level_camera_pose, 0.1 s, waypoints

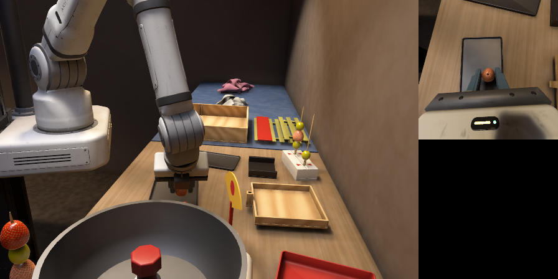R -56 366 656, -5 83 56, 100 0 9, 31. Camera 411, 1 35 94, 100 -3 0
R486592414495583556600500509031

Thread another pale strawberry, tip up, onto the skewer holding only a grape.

R489587415495582556600500509030
